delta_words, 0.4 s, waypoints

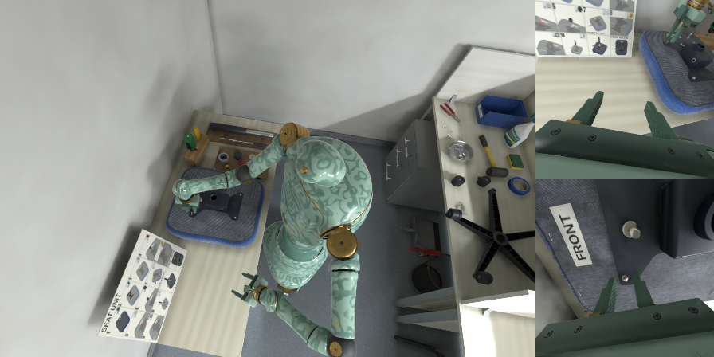R -332 1418 561, -1 100 -9, 99 0 -11, 28. L -65 1331 192, -67 64 38, 50 1 87, 72. Base. Camera 1517, 4 88 47, 100 -4 0

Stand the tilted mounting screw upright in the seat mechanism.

R down 14 cw 1 L away 1
